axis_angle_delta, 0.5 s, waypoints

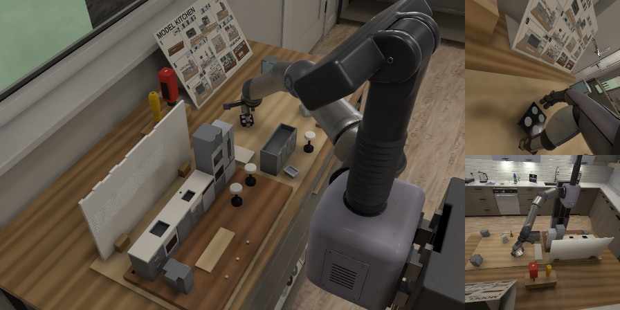R 550 -537 35, -1 0 -100, 57 -83 -1, 65, tips 13 0 104, 20 78 105, 5 78 105, -8 34 56. Base. Camera -7 504 993, 37 -62 -69, -88 -48 -4

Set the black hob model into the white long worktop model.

position: 0.0 0.1 -0.5; rotation: 0.05 -0.92 -0.39 0.1; gripper: 5.4; thumb: 0.0 0.5 0.0; index: 0.0 -0.6 0.0; middle: 0.0 -0.5 0.0; ring: 0.0 0.0 0.0
base: 0.0 0.0 0.0
